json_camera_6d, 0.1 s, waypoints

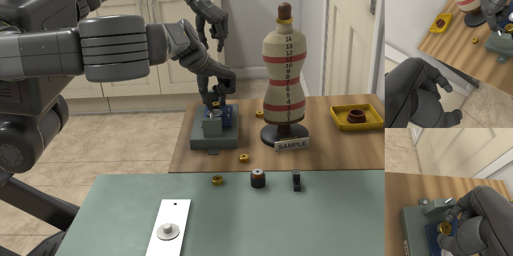R 58 -64 1059, 10 87 48, 74 -39 55, 9, tips 15 30 124, 15 65 125, 7 44 75, -10 41 66, -22 39 60. L 58 -236 1206, 10 87 48, -80 -22 56, 18, tips 15 -24 125, 16 -70 126, 6 -44 74, -10 -41 66, -22 -39 60. Base. Camera 518, -10 -87 -48
{"right": {"position": [0.058, -0.064, 1.059], "rotation": [-0.669, -0.297, 0.681, 0.737, -0.386, 0.555], "gripper": 0.009, "thumb": [0.015, 0.030, 0.124], "index": [0.015, 0.065, 0.125], "middle": [0.007, 0.044, 0.075], "ring": [-0.010, 0.041, 0.066], "little": [-0.022, 0.039, 0.060]}, "left": {"position": [0.058, -0.236, 1.206], "rotation": [-0.596, 0.439, -0.672, -0.797, -0.219, 0.563], "gripper": 0.018, "thumb": [0.015, -0.024, 0.125], "index": [0.016, -0.070, 0.126], "middle": [0.006, -0.044, 0.074], "ring": [-0.010, -0.041, 0.066], "little": [-0.022, -0.039, 0.060]}, "base": [0.000, 0.000, 0.000]}

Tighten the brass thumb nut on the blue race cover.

{"right": {"position": [0.058, -0.065, 1.060], "rotation": [0.075, -0.481, 0.874, 0.993, -0.048, -0.111], "gripper": 0.000, "thumb": [0.017, 0.043, 0.120], "index": [0.017, 0.051, 0.121], "middle": [0.007, 0.044, 0.069], "ring": [-0.010, 0.040, 0.061], "little": [-0.020, 0.039, 0.055]}, "left": {"position": [0.058, -0.236, 1.206], "rotation": [-0.602, 0.439, -0.667, -0.793, -0.227, 0.566], "gripper": 0.019, "thumb": [0.015, -0.024, 0.124], "index": [0.015, -0.070, 0.126], "middle": [0.006, -0.044, 0.074], "ring": [-0.010, -0.041, 0.066], "little": [-0.021, -0.039, 0.060]}, "base": [0.000, 0.000, 0.001]}
